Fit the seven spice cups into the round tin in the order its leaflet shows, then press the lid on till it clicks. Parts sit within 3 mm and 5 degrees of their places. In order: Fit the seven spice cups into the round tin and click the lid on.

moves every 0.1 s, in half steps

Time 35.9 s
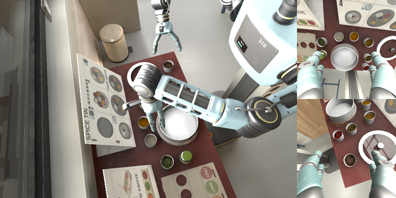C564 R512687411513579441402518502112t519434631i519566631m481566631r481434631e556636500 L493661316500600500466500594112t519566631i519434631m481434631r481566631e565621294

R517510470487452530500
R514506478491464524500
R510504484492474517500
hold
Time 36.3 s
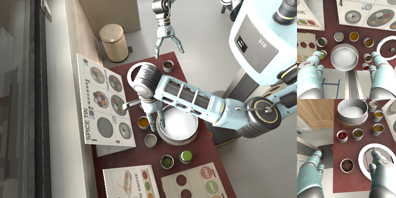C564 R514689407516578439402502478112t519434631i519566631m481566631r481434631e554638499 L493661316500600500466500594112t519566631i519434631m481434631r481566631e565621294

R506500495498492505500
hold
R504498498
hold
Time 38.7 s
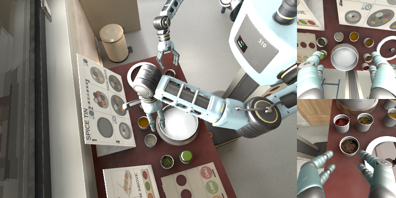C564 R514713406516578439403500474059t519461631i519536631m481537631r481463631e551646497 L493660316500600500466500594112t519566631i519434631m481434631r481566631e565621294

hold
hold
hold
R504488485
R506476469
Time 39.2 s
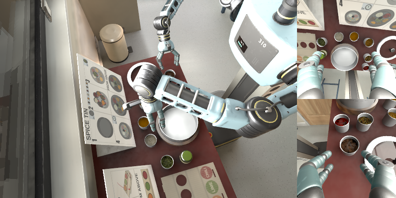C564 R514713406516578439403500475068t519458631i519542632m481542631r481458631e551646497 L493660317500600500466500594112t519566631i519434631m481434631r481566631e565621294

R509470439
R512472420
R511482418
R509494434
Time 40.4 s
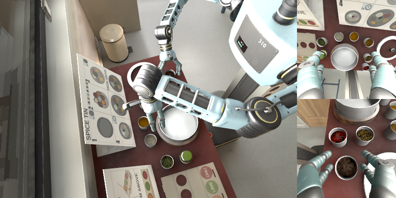C564 R516713390516578439403500475068t519458631i519542632m481542631r481458631e544656490 L493661316500600500466500594112t519566631i519434631m481434631r481566631e565621294

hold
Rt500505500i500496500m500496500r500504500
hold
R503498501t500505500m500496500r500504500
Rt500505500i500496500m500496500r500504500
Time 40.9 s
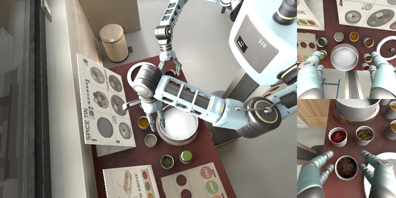C564 R516713390516578439403500475061t519462631i519539632m481539631r481461631e544656490 L493661316500600500466500594112t519566631i519434631m481434631r481566631e565621294

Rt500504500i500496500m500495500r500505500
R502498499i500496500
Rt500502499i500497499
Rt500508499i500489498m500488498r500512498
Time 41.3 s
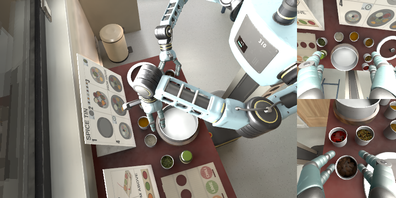C564 R516713390516578439403500475053t519466631i519536632m481536631r481464631e544656490 L493660316500600500466500594112t519566631i519434631m481434631r481566631e565621294

Rt500513498i500481496m500480496r500521496
Rt500499501i500500501m500498500r500502500
Rt500494501i500505501
Rm500498500r500502500
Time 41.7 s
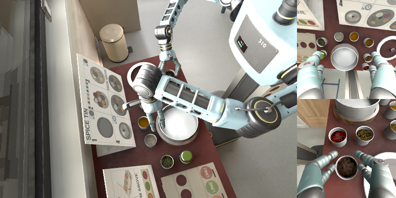C564 R516713390516578439403500475042t519470631i519528631m481535631r481465631e544656490 L493661316500600500466500594112t519566631i519434631m481434631r481566631e565621294

hold
Rm500496499
R504496498r500504499
R504484498i500501500
R504466498m500495499r500505499
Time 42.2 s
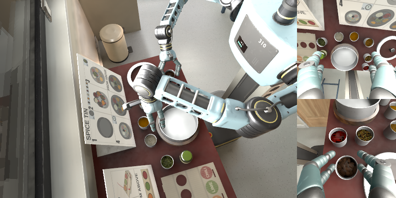C564 R516713390516578439403500475049t519467631i519532631m481535631r481465631e544656490 L493661316500600500466500594112t519566631i519434631m481434631r481566631e565621294

R503436492
R504412480500502500500
R508404450500504500500m500494500r500506500
R513412417500506500500e449514451
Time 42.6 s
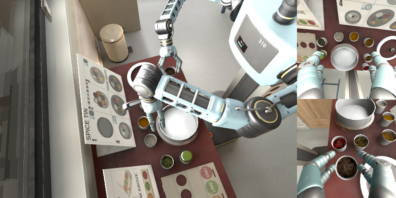C564 R516701388515578439403500476050t519467631i519533631m481535631r481465631e543654489 L493660317500600500466500594112t519566631i519434631m481434631r481566631e565621294

R517436378500506500500e428538414
R521462349498508501500m500493500r500507499
R525482330498510501500
R528492320498512501500
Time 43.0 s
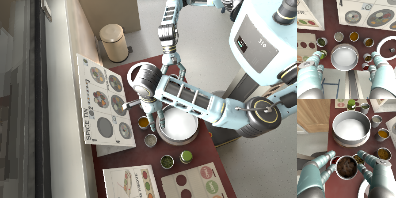C564 R518693366513578439402500479050t519467631i519533631m481535631r481465631e531661473 L493661316500600500466500594112t519566631i519434631m481434631r481566631e565621294

R529494318498512501500r500507499
R529496318498512501500m500492499
R529496318498512501500r500508499
R528498320499512503500m500491499
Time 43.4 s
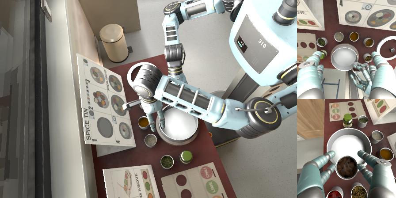C564 R521693341510578438401501485050t519467631i519533631m481535632r481465631e522666446 L493661316500600500466500594112t519566631i519434631m481434631r481566631e565621294

R526500332499512503500
R522504351499510503500m500491498
R518512386
R513518423496506502500m500490498r500509499
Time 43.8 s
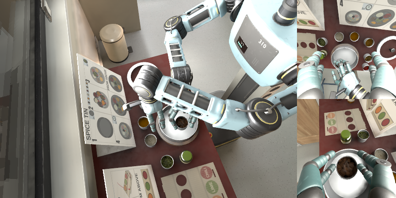C564 R525693312507578438400501490050t519467631i519533631m481535631r481465631e523665421 L493661316500600500466500594112t519566631i519434631m481434631r481566631e565621294

R508518459
hold
R503506497
Rr500510499
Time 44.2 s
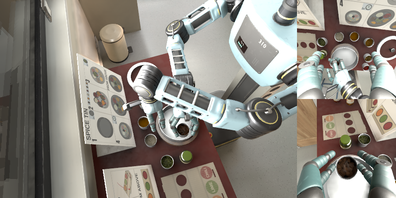C564 R526695307505578437400500492050t519467631i519533631m481534631r481465631e524665417 L493661316500600500466500594112t519566631i519434631m481434631r481566631e565621294

R503500501m500489499
hold
Rr500511499
Rm500489498
R500498504
hold
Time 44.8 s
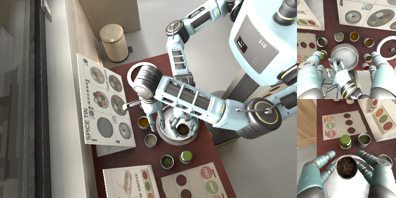C564 R526696307505577437400500492050t519467631i519533631m481534631r481465631e524665417 L493661316500600500466500594112t519566631i519434631m481434631r481566631e565621294

Rm500489498r500512498
hold
Rm500488498
Rr500513498
hold
R501502502t500498500i500502500m500490499r500511498
R503510503
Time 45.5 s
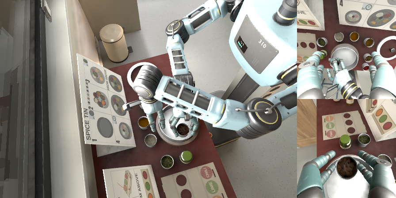C564 R526695307505577437400500492051t519466631i519533631m481534631r481465631e524665417 L493661316500600500466500594112t519566631i519434631m481434631r481566631e565621294

R503524503
R503540503r500510498
R503554501
R502562499m500490498
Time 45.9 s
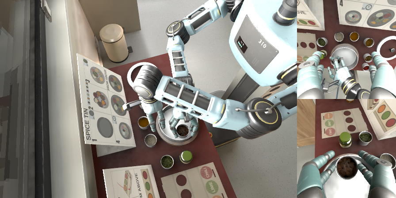C564 R526701307505577437400500492054t519465631i519535631m481535631r481466631e525667418 L493661316500600500466500594112t519566631i519434631m481434631r481566631e565621294

R502558499
R504544498r500509499
R504528500
hold
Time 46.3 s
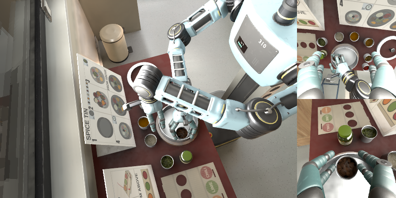C564 R526709306505577437400500492054t519465631i519535631m481535631r481466631e527670417 L493661316500600500466500594112t519566631i519434631m481434631r481566631e565621294

hold
R501500502r500509499
Rm500491499
hold
Rt500497500i500504500m500494500r500505500
Rm500495500r500504500
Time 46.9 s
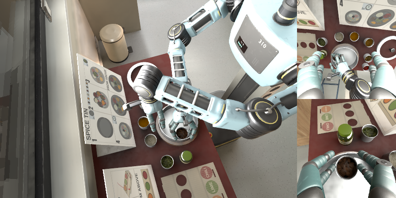C564 R526710306505577437400500492054t519465631i519535631m481535631r481465631e527671418 L493661316500600500466500594112t519566631i519434631m481434631r481566631e565621294

Rt500497500m500496500r500503500
hold
Rm500497500r500503500
Rm500498500r500502500
hold
Rm500499500r500501500
hold
Rm500500499r500500499
R503498501501500502500m500500499
Rm500501499r500499499
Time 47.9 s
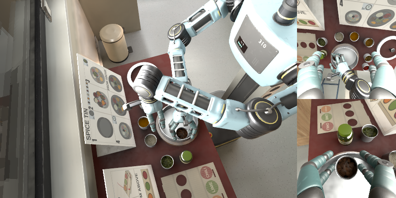C564 R526710306505578437400500492060t519462631i519538631m481536631r481464631e527671417 L493661316500600500466500594112t519566631i519434631m481434631r481566631e565621294

Rm500501500r500499500
Rm500501500r500498500
Rm500502501
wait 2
R500488504 Lt500488500i500512500m500512500r500488500
R501474506499500498500
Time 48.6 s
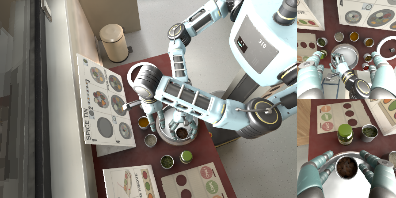C564 R526710306505578437400499492060t519462631i519538631m481539631r481462631e527670417 L493661316500600500466500594112t519564631i519436631m481436631r481564631e565621294

R498444510 Lt500489500i500511500m500511500r500489500
R496420515502502499500 Lt500489499i500510499m500510499r500490499
R485404529504508500500 Lt500489500i500511500m500511500r500489500
R469404547511516499500 Lt500493500i500506500m500506500r500494500
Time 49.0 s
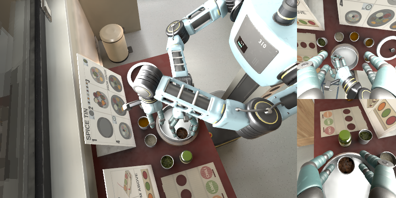C564 R525699308504578438400500493060t519462631i519538631m481539631r481462631e524666419 L493661316500600500466500594081t519548631i519450631m481450631r481550631e565621294

R446422575517526499500e474462538 Lt500492500i500514500m500514500r500486500
R425444600522534499500e476468553 Lt500497500i500504500m500504500r500496500
R410470620525540497500 Lt500490500i500514500m500514500r500486500
R401488634527544496500 Lt500501500i500499500m500499500r500501500
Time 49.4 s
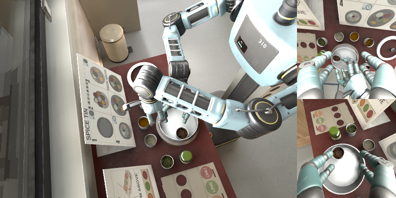C564 R515689322495584445400501510060t519462631i519538631m481539631r481462631e520661427 L493660316500600500466500594065t519541631i519459631m481459631r481541631e565621294

R398498641529546496500 Lt500502500
R397502644530548493500
R396502647531548490500
R397502644530548488500 L501500502
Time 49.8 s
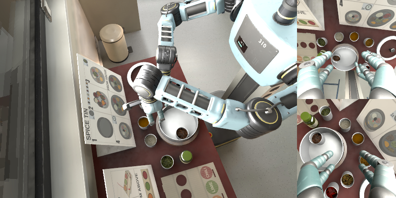C564 R498689345486591461406501535060t519462631i519538631m481539631r481462631e518657440 L493661316500600500466500594068t519543631i519458631m481458631r481542631e565621294

R401502635527544488500 L492508506499508503500
R413502621524538489500 L479520512499518507500
R433502594518530492500 L454544523496536515500
R455500565513522494500 L433568535495550522500
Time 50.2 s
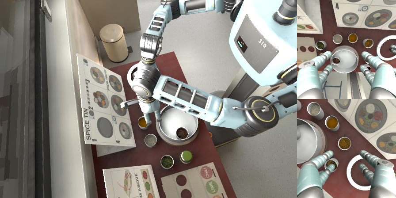C564 R485689363485596475415501553060t519462631i519538631m481539631r481462631e518653448 L491662317498600500471500596068t519543631i519458631m481458631r481542631e564622296

R475500538 L422596540496558526500
L425614539499556527500
L445628529499542522500
L466632518500528515500
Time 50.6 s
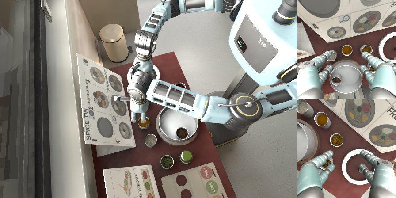C564 R480690370486597480419501559060t519462631i519538631m481539631r481462631e518653450 L477680324485599501503500600068t519543631i519458631m481458631r481542631e560631302

L486624508
L497608503
L503582501
L503556501
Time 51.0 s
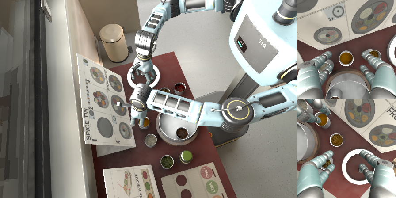C564 R480690370486597480419500559060t519462631i519538631m481539631r481462631e518653450 L475698325482598502509500600068t519543631i519458631m481458631r481542631e559639303

L504530500
hold
hold
hold
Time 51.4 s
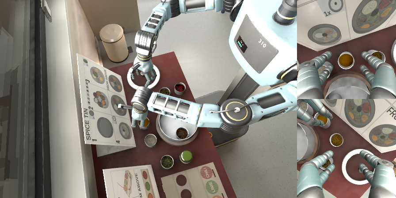C564 R480690370486597480419500559060t519462631i519538631m481539631r481462631e518653450 L475702325481598502509500600068t519543631i519458631m481458631r481542631e559641303

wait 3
R504498498 L506498499
hold
hold
L504498500
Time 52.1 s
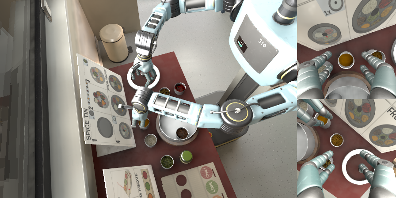C564 R480690370486597480419500559060t519462631i519538631m481539631r481462631e518653449 L475702325481598502509500600068t519543631i519458631m481458631r481542631e560641303

R502500499
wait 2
L504508498
L504522498499500503500
L504544498
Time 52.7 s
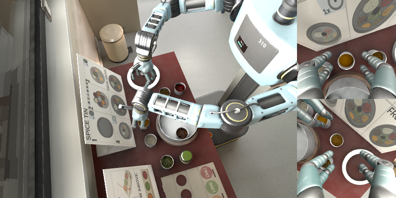C564 R480690370486597480419500559060t519462631i519538631m481539631r481462631e518653449 L475703325481598502509500600068t519543631i519458631m481458631r481542631e560642303

L504560498
L504560498
L504550500
hold
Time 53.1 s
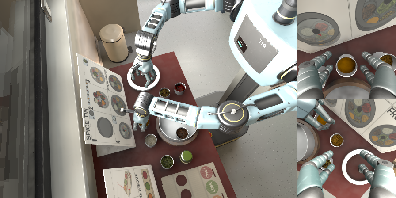C564 R480690370486597480419500559060t519462631i519538631m481539631r481462631e518653449 L475713325481598502509500600068t519543631i519458631m481458631r481542631e560646304

L504514500
hold
hold
hold
Lt500495500i500504500m500504500r500496500
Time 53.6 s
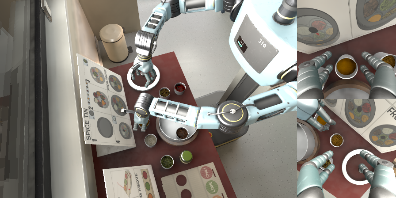C564 R480690370486597480419500559060t519462631i519538631m481539631r481462631e518653449 L475714325480598502509500600068t519543631i519458631m481458631r481542631e560647304

L504498498499500498500
Li500504500m500504500r500496500
Lt500495500i500504500m500504500r500496500
Lt500495500i500505500m500505500r500495500
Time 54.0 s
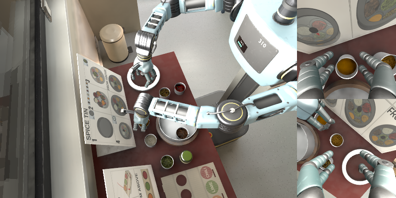C564 R480690370486597480419500559060t519462631i519538631m481539631r481462631e518653449 L475714325481598501509500600058t519536631i519462631m481462631r481538631e559647305

hold
Lt500497499i500505499m500505499r500495499
L504496500t500491498i500514497m500514497r500485497
L504484500t500486497i500522495m500523495r500477495
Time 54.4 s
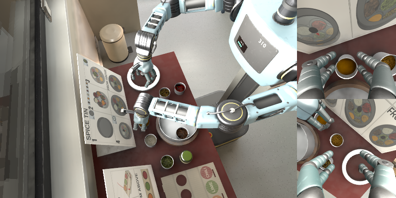C564 R480690370486597480419500559060t519462631i519538631m481539631r481462631e518653449 L475714325481598501509500600042t519529630i519471630m481466631r481535631e559647305

L504464500t500502501i500499501m500502500r500498500
L511434499
L523410498i500487502r500498500
L553402496m500503500
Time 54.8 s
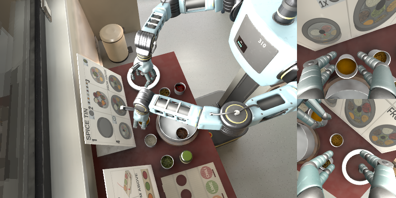C564 R480690370486597480419500559060t519462631i519538631m481539631r481462631e518653449 L476706325481598501509501600046t519532631i519470631m481465631r481535631e560643302

L588412495i500497500r500496500
L628436492m500504500
L660462488
L679482488m500505500r500495500
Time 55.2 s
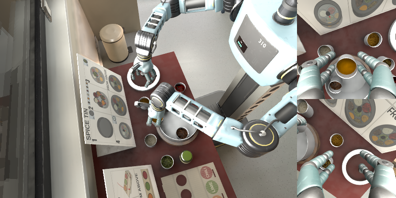C564 R480690370486597480419500559060t519462631i519538631m481539631r481462631e518653449 L496694323480598501509501600050t519533631i519467631m481465631r481535631e570636284

L686494488
L676500490
R503498501 L659504491m500506499r500494499
L623512494
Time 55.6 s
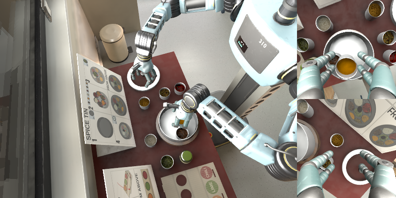C564 R480690369486597480419500559060t519462631i519538631m481539631r481462631e518653449 L523694321479598501509501600050t519533631i519467631m481465631r481535631e587635268

L589520497
L550518499m500507499r500494499
L524512500r500493499
L509504500501502497500
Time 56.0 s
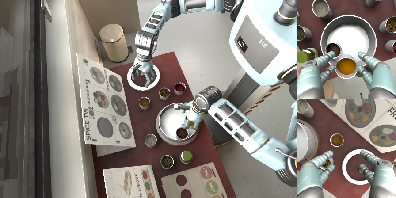C564 R480690369486597480419500559060t519462631i519538631m481539631r481462631e518653449 L531697321480598501509501600050t519533631i519467631m481465631r481535631e594637264

Lm500507499
Lm500508499
L503498501500500500500r500492499
L502502504t500502500i500498500m500506499r500494499
L500510504
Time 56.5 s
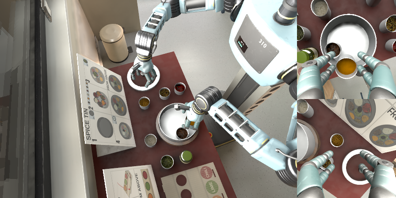C564 R480690369486597480419500559060t519462631i519538631m481539631r481462631e518653449 L531697321481598502510500600050t519533631i519467631m481465631r481535631e594637264

L501524506
L502540504e493510503
L503552501
L505560496
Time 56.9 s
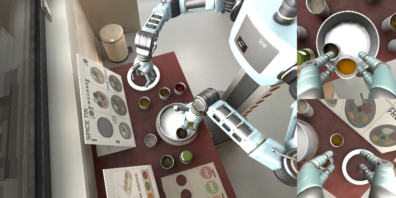C564 R480690370486597480419500559060t519462631i519538631m481539631r481462631e518653449 L531703321481598502510500600054t519535631i519465631m481465631r481535631e593638265

L506554493
L506544493
L505526496r500495499
L504514498
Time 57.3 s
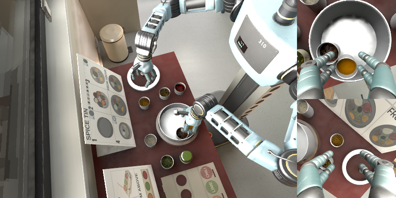C564 R480690369486597480419500559060t519462631i519538631m481539631r481462631e518653449 L532710320481598502510500600054t519535631i519465631m481465631r481535631e593641265

hold
Lm500505499
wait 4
L501498502
Lr500494500
hold
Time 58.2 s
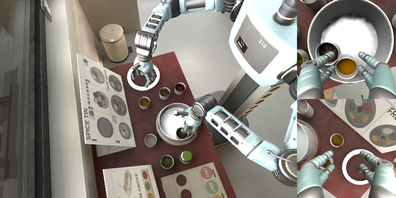C564 R480690369486597480419500559060t519462631i519538631m481539631r481462631e518653449 L531711320481598502510500600054t519535631i519465631m481465631r481535631e593642265

hold
Lt500503500i500496500m500501500r500498500
Lm500501500r500499500
Lt500503500i500497500m500499500r500499500
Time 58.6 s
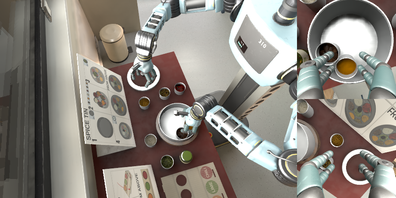C564 R480690369486597480419500559060t519462631i519538631m481539631r481462631e518653449 L531711320481598502510500600059t519537631i519462631m481464631r481535631e593642265

Lr500501500
Lm500499500
Lr500501500
Lm500499500r500502500
Lm500498500
L503492501r500502500
L503482501
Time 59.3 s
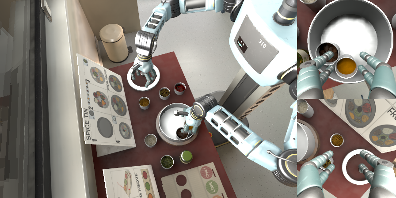C564 R480690370486597480419500559060t519462631i519538631m481539631r481462631e518653449 L531711320481598502510500600060t519538631i519462631m481462631r481537631e593642265

L502464499
L499446498501500502500
L482442490501496506500
L456452481502492514500
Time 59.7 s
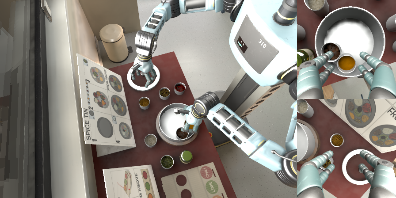C564 R480690369486597480419500559060t519462631i519538631m481539631r481462631e518653449 L531705320481598502510500600060t519538631i519462631m481462631r481538631e594639264

L421468468502486523500
L389482454501480535500
L367490444499476542500e475506513
L353492438497474547500e470506516
